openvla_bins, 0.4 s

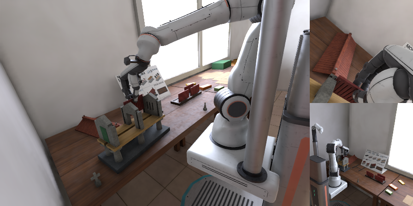R -108 -23 738, 10 90 42, -75 -21 63, 0, tips 21 55 176, 34 76 178, 9 77 177, -14 60 80, -31 59 73. Base. Camera 1255, -13 -92 -38

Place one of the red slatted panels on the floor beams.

131 145 135 128 130 128 0 128 128 128 128 128 128 128 128 128 128 128 128 128 128 128 128 128 128
